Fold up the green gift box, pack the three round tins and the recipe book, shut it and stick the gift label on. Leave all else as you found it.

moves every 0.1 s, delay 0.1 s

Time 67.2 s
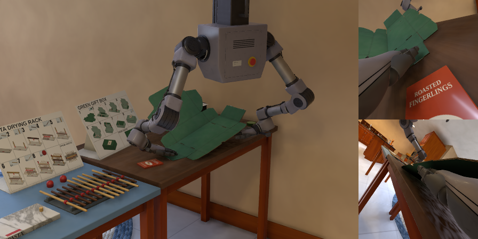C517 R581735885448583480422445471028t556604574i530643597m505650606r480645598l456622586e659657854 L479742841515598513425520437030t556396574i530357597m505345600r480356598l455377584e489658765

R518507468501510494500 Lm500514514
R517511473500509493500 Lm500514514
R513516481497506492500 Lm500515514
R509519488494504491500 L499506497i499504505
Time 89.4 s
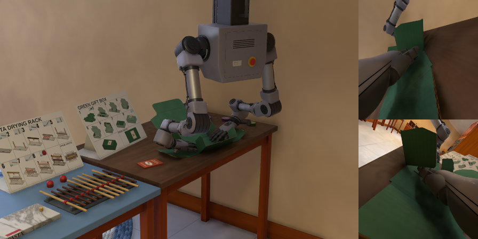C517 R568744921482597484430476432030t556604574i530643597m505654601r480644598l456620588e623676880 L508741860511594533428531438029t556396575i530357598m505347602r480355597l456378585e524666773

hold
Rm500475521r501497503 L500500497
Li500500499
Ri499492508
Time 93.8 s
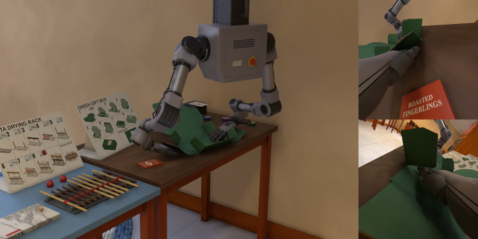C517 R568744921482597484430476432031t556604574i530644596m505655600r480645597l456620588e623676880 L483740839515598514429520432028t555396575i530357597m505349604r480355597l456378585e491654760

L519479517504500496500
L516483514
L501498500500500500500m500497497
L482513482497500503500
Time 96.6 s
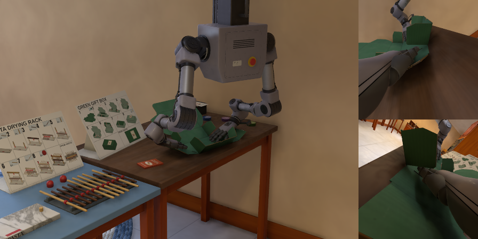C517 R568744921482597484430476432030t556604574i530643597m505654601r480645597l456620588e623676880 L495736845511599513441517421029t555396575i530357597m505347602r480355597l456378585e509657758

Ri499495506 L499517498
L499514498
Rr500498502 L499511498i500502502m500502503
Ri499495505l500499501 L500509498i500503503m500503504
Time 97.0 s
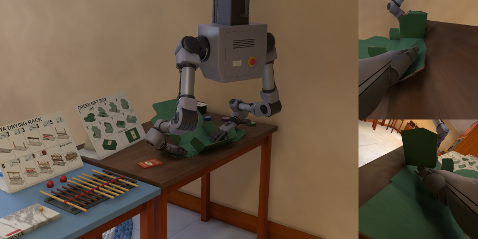C517 R568744921482597484430476432030t556604574i530643597m505654601r480645598l456620588e623676880 L495743845510598514441518421032t555396575i531355595m505343597r480353595l456378585e510659761

Rr500499501l500502497
Ri499495505r501498502 Lm500505507r500504504
Ri499495505 Lm500506507r501504505
R503508498i499495505 Li499505505m500506508r501505506
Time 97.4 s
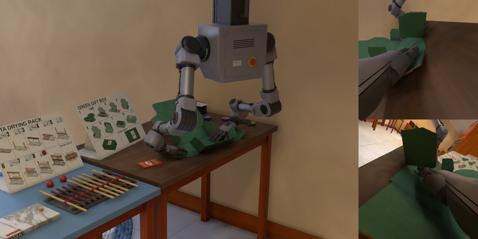C517 R568744921482597484430475432030t556604574i530643597m505654601r480645597l456620589e623676880 L495744845511598516441520422033t555396575i531354593m505342596r480352594l456378585e509659762

R503500498i499495505 L499508498i499505506m500507509
R505492499i499495505 L499510497m500508510r501506507
R509485503504502494500i499497503r501500500 L500510497i499507508
R518481510502504497500i500502499m499475518r500501499 L500510498m500510512r501507508
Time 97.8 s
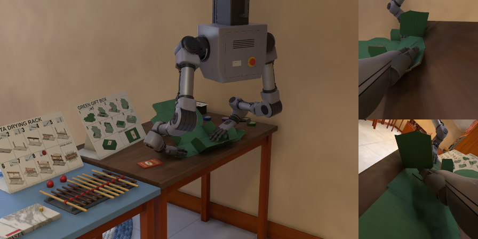C517 R568740921484598486429479433024t556604574i530638602m505647609r480643599l456620588e623676878 L494744845512598517441521422034t555396575i531353592m505341595r479352593l456378585e509660762

R532480520499505501500i500504496m499479513r500502498 Li499508510m500511513r501508509
R540479529497505503500i500504496m499489506 Li499509510m500512514r501508509
R541478534497503503500m499497501 Li499509510m500512514r501508509
R529475529497501504500m500516490 Lm500513515r501508509
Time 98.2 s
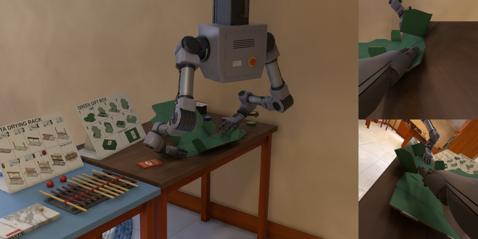C517 R581732930481597484426475438014t555604574i530642598m505624624r480645597l456620588e639671885 L495744845513597519441523422033t555396575i531354594m505342597r480353594l456378585e508660762

R511467517495500507500i500501499m500522485 Lm500514515r501509510
R491467504492500508500m500520486 Lm500515516
R475480494490501507500m500511491 L499510496i499508509r501509510
R464493488488501505500m500509491 Li499508509m500516516r501510510
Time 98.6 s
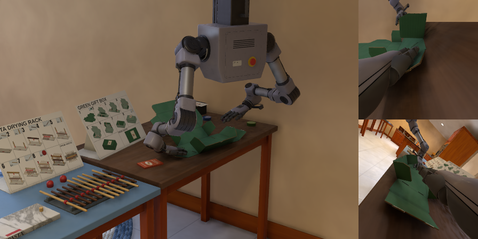C517 R583719935472593476428464441026t556604574i530643597m505646610r480645597l456620588e650663896 L495744845513597519441523422032t555396575i531355594m505343598r480354596l456378585e508659762

R457500483487502503500m500507493 Lm500517516r501510511
R456502482487502501500 Li499509510m500518517
R460502482488502499500 Li499509510m500519518
R471501487491501499500 Li499509510m500518517r501510510
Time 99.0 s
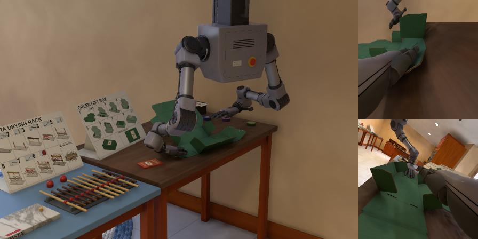C517 R565719928468586461428451451030t556604574i530643597m505654602r480645597l456620588e635670893 L495744846513597519441523423031t555396575i530356595m505344599r480355597l456378585e508659762

R485500492l500499501 Li499510510
R496500498l500502497 Li499510510m500519517r501509509
Lm500519518r501510510
hold
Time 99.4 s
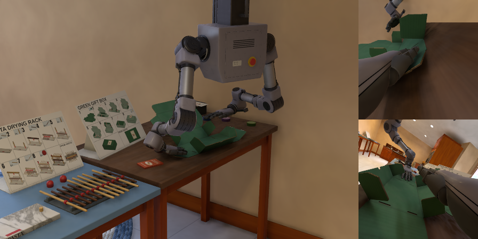C517 R560719925469584456427449454030t556604574i530643597m505654602r480645597l456619589e628673891 L495744846513597520441524423030t555396575i530357597m505345600r480355598l456378585e508659762

Li499509510m500519518r501509509
Lm500520518
R501501501
Li499508509m500521519
Li499509509
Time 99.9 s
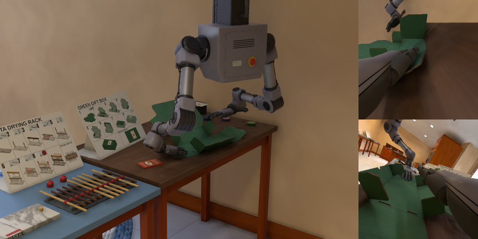C517 R560719925469584456427449454030t556604574i530643597m505654602r480645597l456620589e628673892 L495744846514597520441524423030t555396575i530356597m505345600r480356598l456378585e508659762

Lm500521519
hold
Rt503498500 Li499508508m500522519
Rt503497499 Li499508508r501508508
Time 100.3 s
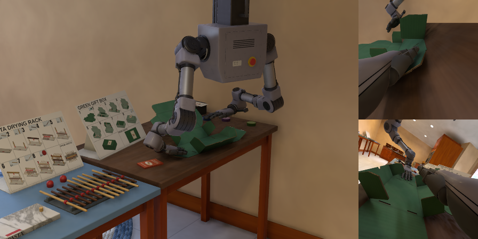C517 R560719926469584456427449454030t556604574i530643597m505654602r480645597l456620589e628673892 L495744846514597520441524423030t555396575i530357597m505346601r480356598l456378585e508659762

Rt505496499
Rt527485496 Li499509508m500522519
Rt529484496 Lm500523520
Rt528483495
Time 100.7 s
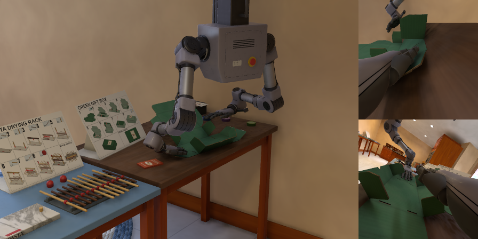C517 R560719926469584456427449454035t564599573i530643597m505654602r480645597l456620588e628673892 L495744846514597520441524423030t555396575i530357597m505346601r480356598l456378585e508659762

Rt524480493 Lr501508507
Rt520480493 Li499510509r501507507
Rt516481493
Rt512483494 Lm500524520r501508508
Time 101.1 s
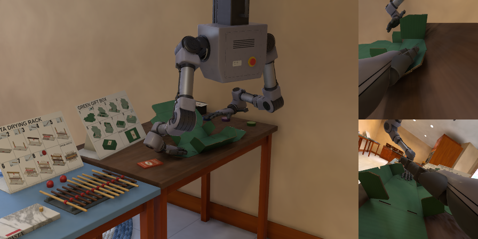C517 R560719926469584456427449454058t598575566i530643597m505654602r480645597l456620588e628673892 L495744846514597520441524423029t555396575i530358597m505346601r480356598l456378585e508659762

Rt511482493 Li499510510r501507507
Rt511479491
Rt510479491 Lm500524520
Rt505491496 Li499509509
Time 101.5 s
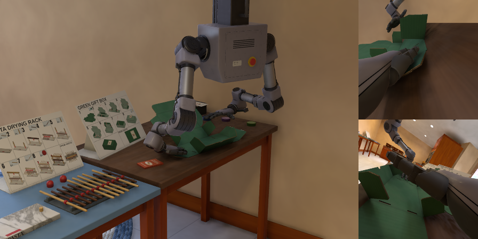C517 R560719926469584456427449454080t613554558i530643597m505654602r480645597l456620588e628673892 L495743846514597520441524423029t555396575i530358597m505346601r480356598l456378585e508659762

Rt483528511
Rt452555520 Lr501506506
Rt441555519 Lm500525521
Li499508509
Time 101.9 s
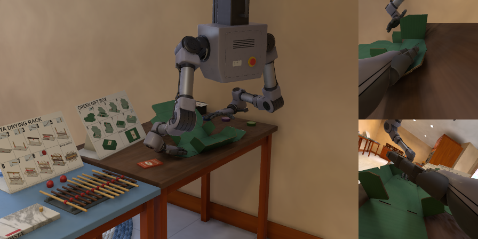C517 R560719926469584456427449454065t604569564i530643597m505654602r480645597l456620588e628673892 L495743846514597520441524423029t555396575i530358597m505346601r480356598l456378585e508659762

hold
Rt491504501
Rt496502500l500499501 Li499507508r501505506
Rl500502497
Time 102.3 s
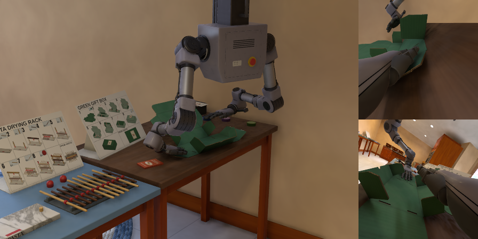C517 R560719926469584456427449454031t558603574i530643597m505654602r480645597l456620588e628673892 L495743846514597520441524423030t555396575i530357598m505346601r480356598l456378585e508659762

R500500500 Li499508508m500526521
R492501507497501497500
R482503516492501494500 Lr501505505
R481509515489500492500t501499500 Li499507507r501504505
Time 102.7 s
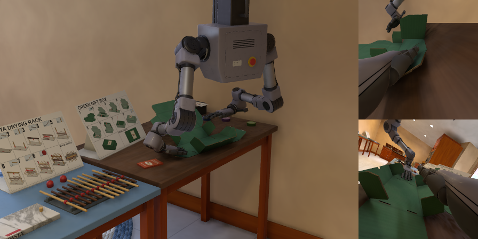C517 R559719926470584455426450455030t556604574i530643597m505654602r480645597l456620589e626673893 L495743846514597520441524423030t555396575i530357598m505346601r480356598l456378585e508659762

R491516506489499491500
R503515493492499493500t499500500 Lm500527521r501504504
R511507485t499500500 Li499507507m500527522
R516502482 Lr501505505
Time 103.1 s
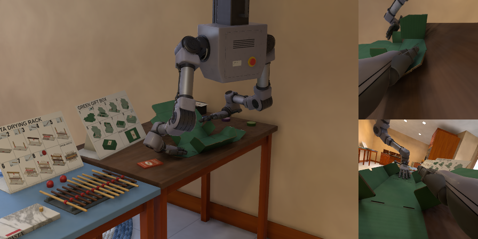C517 R555724929479579443421451462030t556603574i530643597m505654602r480645597l456620588e614673899 L495743846514597520441524423030t555396575i530357597m505346601r480356599l456378585e508659761

R516501482500500500500 Lr501503503
R513502484 Li499507506
R512503484l500501498
R511504483499500499500l501498502 Lr501503502
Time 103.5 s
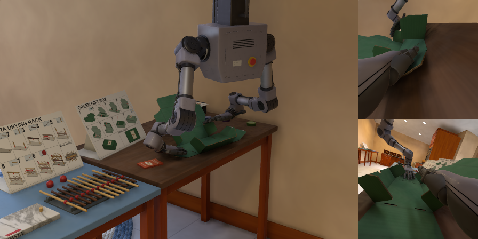C517 R561724922479579443421451462030t555604574i530643597m505654602r480645597l456622586e622674893 L495743846514597521441525423029t555396575i530358598m505346602r480357599l456378585e508659761

R510505481498500498500l500500499 Li499506506r501503502
R508506481l500500498 Lr500502501
R507506481497500497500l500501497 Lr500501500
R506508481497500497500l500501497 Lr500500499
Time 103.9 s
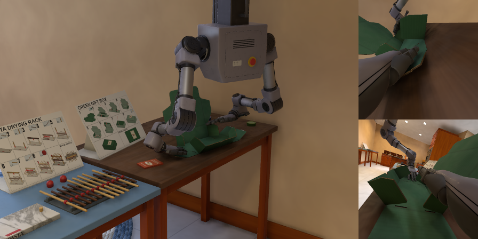C517 R564725916479579443421451462030t555604574i530643597m505654602r480645597l456622586e627674888 L495743846514597521441525423029t555396575i530358597m505346602r480356599l456378585e508659761

R504509482496499496500l500500498 Li499506507m500527522r500500498
R502507488l500500498 Lr500499497
R501505494l500500498 Lm500528522r500498496
Rl500500497 Lr500497495
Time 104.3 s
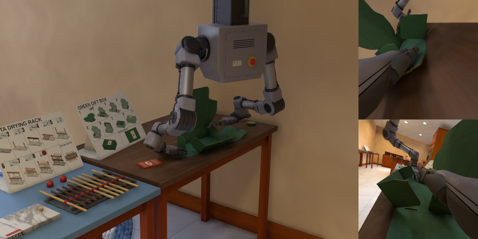C517 R566727910480578441421452463030t555604574i530643597m505654602r480645597l455623584e628674883 L495744846514597520441524423030t555396575i530357597m505346601r480355598l456378585e508659761

Rl500499499 Lr500497494
Rl500500497 L498511494m500529523r500496493
Rl500498500 L496502493r500496492
R500502500l500500499 L494489490
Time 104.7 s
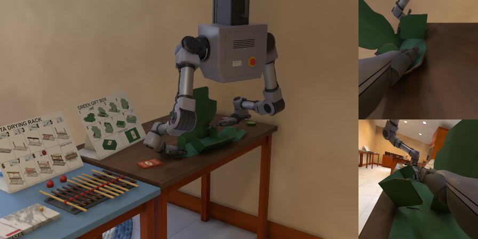C517 R566728909481578440420452463030t555604574i530643597m505654602r480645597l455624581e627675883 L495744846514597520441524423030t555396575i530357597m505345600r480354596l456378585e508659762

R499503499l500500501 L494477489493500504500r500499498
R499503498l500500501 L497469490497501502500i500501500m500525517r500500501
Rl500499503 L507463493504503499500i501495495m500518511
Rl501498504 L517459496511505496500i501494494m500493496
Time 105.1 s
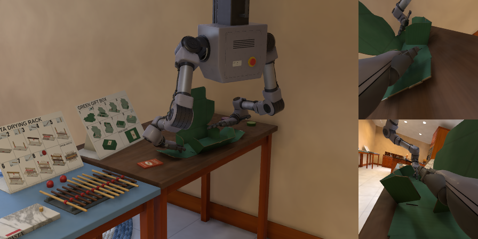C517 R566728909482578440420452463030t555604574i530643597m505654602r480645597l455625579e627675883 L493735842512598516440520422014t555396575i529363604m505371622r480353596l456378585e503653755

Rl501498504 L524466499515506495500i501495495m500479486r500502502
Rl501497504 L527479504516504495500m500478484
Rl501497504 L535492516515502496500m500485488
Rl501497504 L542499527515501497500m500490491
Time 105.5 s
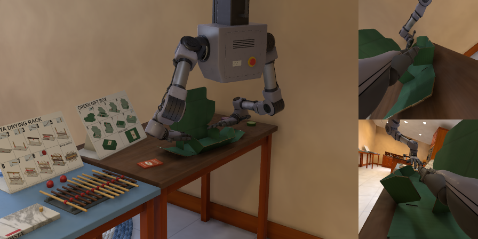C517 R566728909481578440420452463030t555604574i530643597m505654602r480645597l455624581e627675883 L502722843518593533437537432024t555396575i530357598m505357612r480355597l456378585e497643747

Rl501498504 L540503529513501499500m500493493
Rl501497505 L532505525511500501500
L516510515507500502500
Rl501497504 L503516508504500502500m500500499
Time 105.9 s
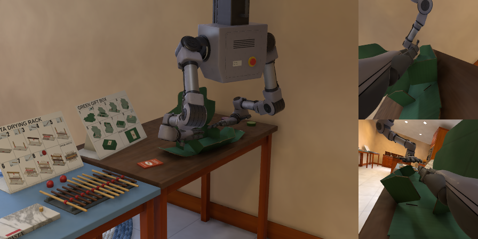C517 R566728910481578440421452463030t555604574i530643597m505654602r480645597l455624582e627675883 L518722854520585549437550440029t555396575i530357597m505348604r480355597l456378585e521653755

R500504498l501496505 L493514508m500501500
L487507513499500499500
Rl501496505 L485502517498501498500m500497496
Rl501496505 L485502519497501498500m500495494
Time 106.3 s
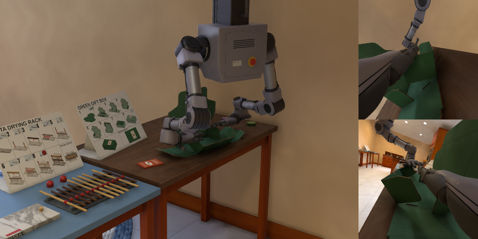C517 R566728909481578441421452462030t555604574i530643597m505654602r480645597l455623584e627675883 L516726859519583552436551442027t555396575i530357597m505351608r480355597l456378585e522658760

Rl501496505 L487504518497500498500t500500499
Rl501496505 L490505517497500497500
L492506514498500497500
Rl501496505 L494507512498500497500t499500500m500501500
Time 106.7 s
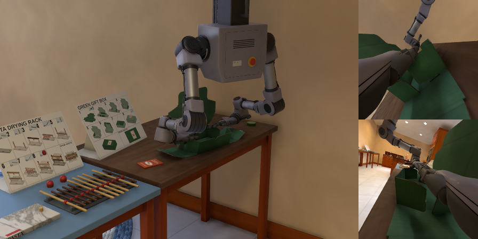C517 R566728910480578441421452462030t555604574i530643597m505654602r480645597l456623585e627674883 L511728866522584549438551441028t555396574i530357597m505349606r480355597l456378585e518663767

L497505508t502500500
L499503503m500501500
Rl501497504 Lm500495493
Lt498500501
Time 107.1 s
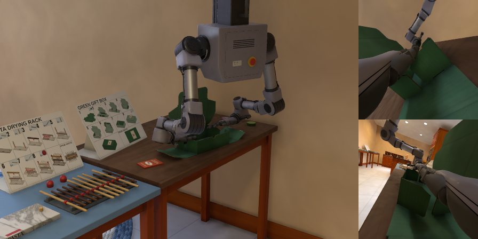C517 R566727910480578441421451462030t555604574i530643597m505654602r480645597l456622585e628674883 L510729870525585547439552440026t557396574i530357597m505353610r480355597l456378585e517666772

Rl501497504
Rl501495505
Rl501495506
Lt499499500
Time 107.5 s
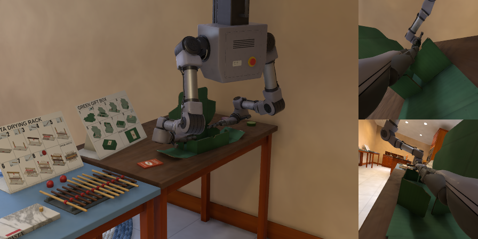C517 R566727910480578441421451462030t555604574i530643597m505654602r480645597l456623584e628674883 L510730870525585547439552440028t555396575i530357597m505350606r480355597l456378585e517666772

R500506498500501499500l501496504
R498510497504501502500l501494505 Lm500501500
R497512497507501504500l501495505 Lt500500501m500497496
R494511498507500504500
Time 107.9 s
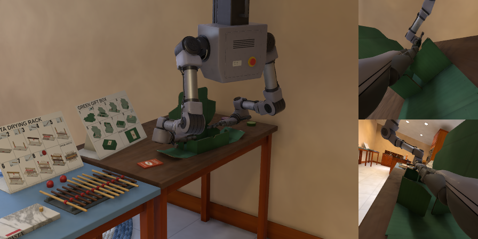C517 R566729910477580444422450461030t555604574i530643597m505654602r480645597l456621587e628674882 L510730870525585547439551440027t555396574i530357597m505350607r480355597l456378585e517666772

R493510500506500504500l501496504 Lt501500500
R492509500506501503500l501496504 Lt498499500
R492509501505501503500l501498502 Lt501500499
R491509502505501502500
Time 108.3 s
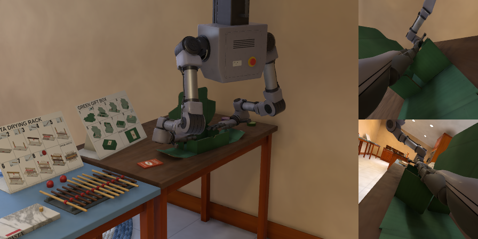C517 R563731910469583454427449455030t555604574i530643597m505654602r480645597l456619588e628675880 L510730870525585547439551440027t555396575i530357597m505350607r480355597l456378585e517666772

R493507502503500501500l500500501 L498494499
R497506500t501500500 L496486497
R499506499 L491483489498500500500
L485487479496500500500
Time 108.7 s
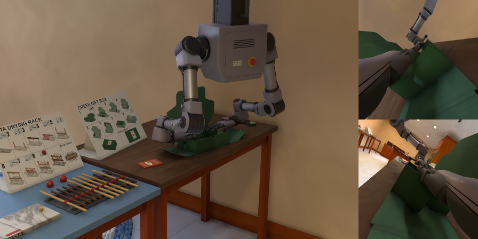C517 R560732911465585460429448452030t555604574i530643597m505654602r480645597l456622585e627675879 L509727869525585547439551440027t556396574i530357597m505350606r480355597l456378585e516665770

L478490468493500499500
L473493460491500498500
Rt499500501 L472494459490500498500
L475496462491499499500
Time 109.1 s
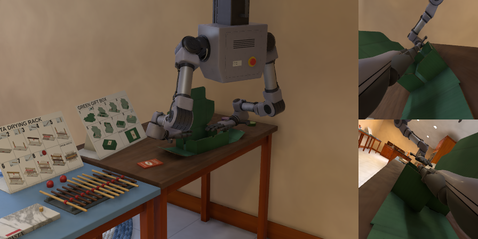C517 R560732911465585460429448452030t556604574i530643597m505654602r480645597l456623585e627675879 L501723857526588539440547435027t556396574i530357597m505350606r480355597l456378585e501656758

Rl501496505 L483497475493499500500
L493499489497500500500
hold
hold
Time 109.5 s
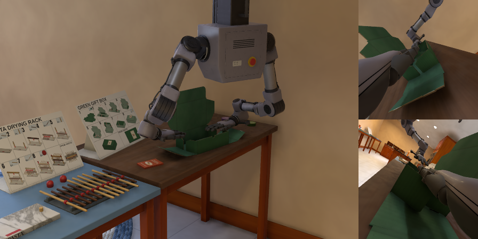C517 R560732911465585460430448452030t556604575i530643597m505654602r480645597l456622585e627675879 L494721846526591531441541430027t556396574i530357597m505350606r480355597l456378585e486644751

L499500500
Rl501497504
hold
Rl501496504 L498500501
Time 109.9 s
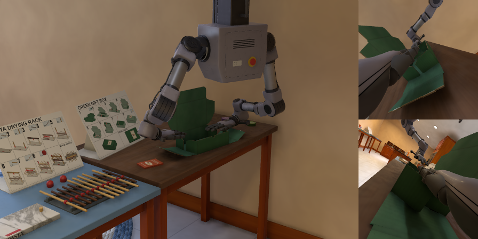C517 R560732911465585460430448451030t556604575i530643597m505654602r480645597l456623585e627675879 L494721846527591531441541431027t556396574i530357597m505350606r480355597l456378585e486644751

Rl502494506
hold
Rl501498502
hold
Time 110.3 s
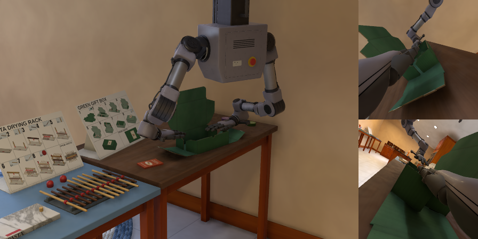C517 R560732911465585460429448452030t555604575i530643597m505654602r480645597l456620587e627675879 L494722846527591531441541431027t556396574i530357597m505350606r480355597l456378585e486644752

L496499496499500501500
L484498483495498504500
Rl501499502 L470497470492497507500
L463498462490496508500
